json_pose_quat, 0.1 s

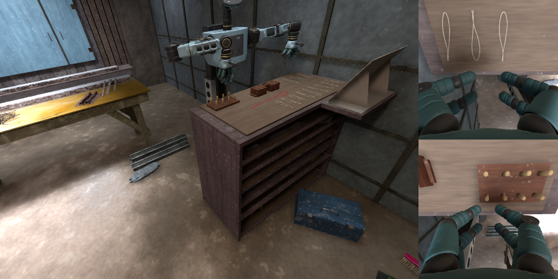R 346 -241 1012, 0 0 -100, 0 -100 0, 22, tips 19 -19 131, 19 19 131, -19 19 131, -19 -19 131. L 343 358 1024, 0 0 -100, 0 -100 0, 34, tips 19 25 109, 19 -25 110, -19 -25 110, -19 25 110. Base. Camera 1301 -957 1403, -71 41 -57, 55 83 -8
{"right": {"position": [0.346, -0.241, 1.012], "rotation": [0.001, 1.000, 0.001, -0.001], "gripper": 0.022, "thumb": [0.019, -0.019, 0.131], "index": [0.019, 0.019, 0.131], "middle": [-0.019, 0.019, 0.131], "ring": [-0.019, -0.019, 0.131]}, "left": {"position": [0.343, 0.358, 1.024], "rotation": [0.000, 1.000, 0.001, 0.000], "gripper": 0.034, "thumb": [0.019, 0.025, 0.109], "index": [0.019, -0.025, 0.110], "middle": [-0.019, -0.025, 0.110], "ring": [-0.019, 0.025, 0.110]}, "base": [0.000, 0.000, 0.000]}

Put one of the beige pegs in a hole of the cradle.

{"right": {"position": [0.344, -0.237, 0.977], "rotation": [0.001, 1.000, 0.003, -0.002], "thumb": [0.019, -0.019, 0.132]}, "left": {"position": [0.344, 0.358, 1.024], "thumb": [0.019, 0.025, 0.110]}}
